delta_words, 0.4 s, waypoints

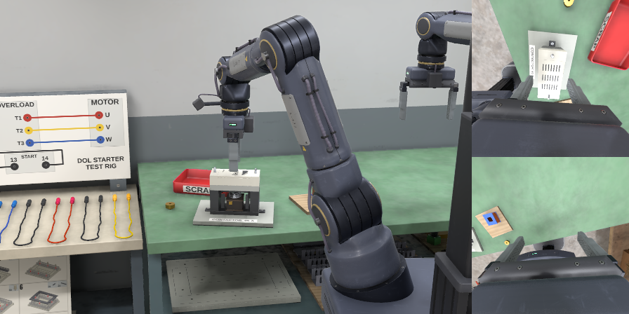R 488 339 1524, 0 100 0, 100 0 3, 110. L -1 436 1424, 0 100 0, 8 0 100, 70. Base. Camera 577, 0 29 96, 100 0 0

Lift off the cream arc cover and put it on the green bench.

R right 0 tipaway 0 L right 2 down 35
